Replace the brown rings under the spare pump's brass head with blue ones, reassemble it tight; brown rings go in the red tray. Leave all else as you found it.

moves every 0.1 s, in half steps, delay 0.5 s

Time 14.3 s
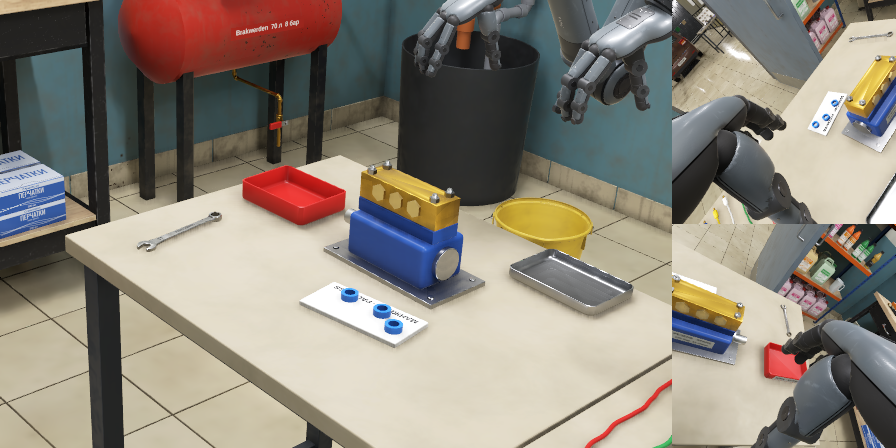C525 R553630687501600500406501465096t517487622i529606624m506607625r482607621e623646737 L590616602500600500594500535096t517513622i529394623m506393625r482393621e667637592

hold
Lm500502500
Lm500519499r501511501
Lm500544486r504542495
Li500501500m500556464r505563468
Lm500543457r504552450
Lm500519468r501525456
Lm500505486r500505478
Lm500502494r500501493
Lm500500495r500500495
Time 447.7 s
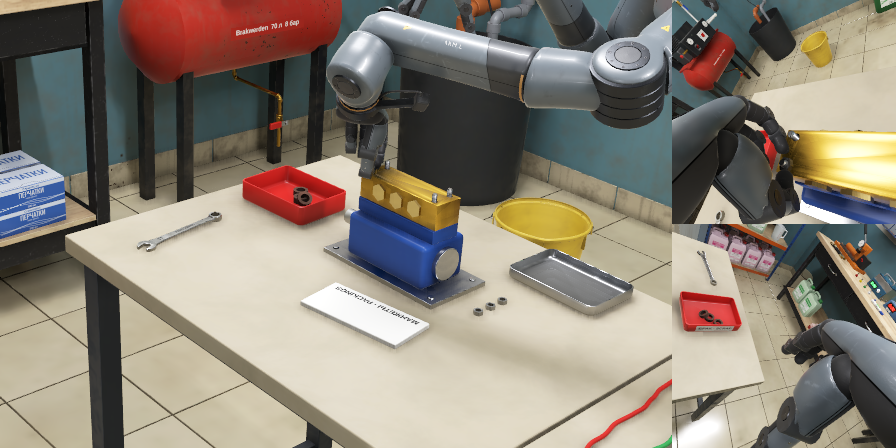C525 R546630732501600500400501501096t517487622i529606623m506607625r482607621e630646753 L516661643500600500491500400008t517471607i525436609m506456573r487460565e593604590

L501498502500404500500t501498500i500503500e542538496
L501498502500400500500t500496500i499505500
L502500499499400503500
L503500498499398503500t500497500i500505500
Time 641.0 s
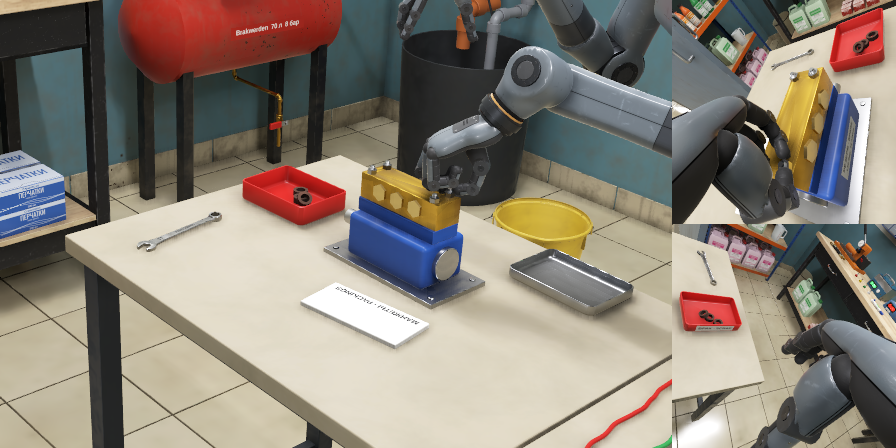C525 R547630732500600500400500501096t517487622i529606623m506607625r482607621e630646753 L545661625500600500599500484002t518468607i525443609m506456572r487460564e645616572

L497502502503600501500t499500500i500500499m500500501r500500501
L498502501502574499500t499501500i500499499
L500500500500534500500t499503500i500498500
Lt500504500i500498500
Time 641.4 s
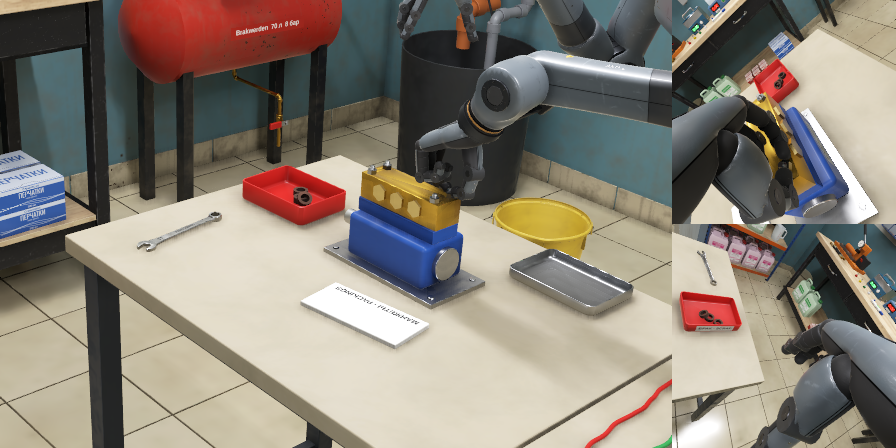C525 R547630732500600500400500501096t517487622i529606623m506607625r482607621e630646753 L545661625500600499563499422002t517468607i525443609m506456570r487459562e635599564

L503498501500502500500t500505500i500496500
Lt500502500i500496500m500500501
Li500496500m500500502r500501502
L498502501500498500500m500500503r500501503
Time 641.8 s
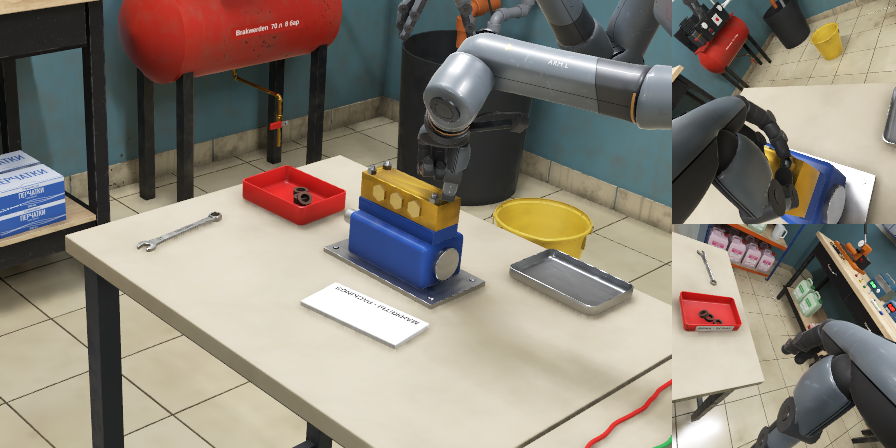C525 R546630732501600500400501501096t517487622i529606623m506607625r482607621e630646753 L544661625500600500502500400002t517468607i525442609m506456570r487459563e622601568

L500500500500470500500t500499500m500500503r500501503
L501500497500430500500
L501500495500406500500r500500501
L503500498500402500500m500500501e570496484
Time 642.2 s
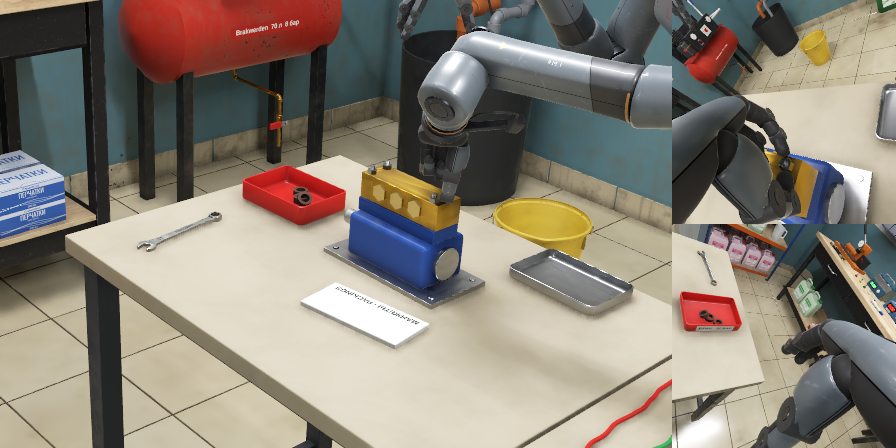C525 R547630732500600500400500501096t517487622i529606623m506607625r482607621e630646753 L544661625500600500498500400009t517473607i525438609m506456571r487459563e622602569

L503498501500404500500e568534501
L500498500501404502500
L499498498499402503500t500496500i499505500e551576530
L502500499498400501500
